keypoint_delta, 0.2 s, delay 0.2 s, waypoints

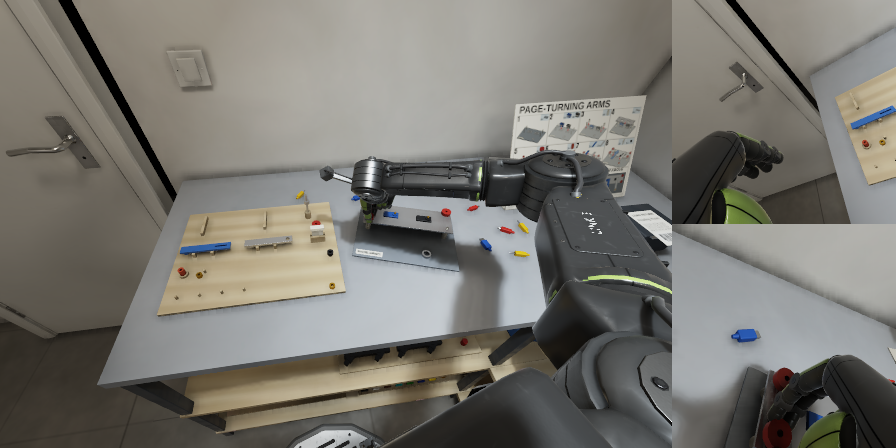R 92 515 533, 0 100 -1, 39 1 92, 15, tips 10 32 123, 24 62 125, 8 63 125, -10 42 56, -22 42 51. L -390 196 140, 0 100 0, 39 0 -92, 96, tips 15 12 123, 21 -106 124, 4 -106 125, -13 -107 122, -28 -104 102. Base. Head -23 46. Camera 571, 0 72 70, 100 0 0

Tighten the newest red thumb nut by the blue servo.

R500500501497501494501501502t499497500i500504500m500503500r500500500l501499501 L500500500499500500499500500 B500500500
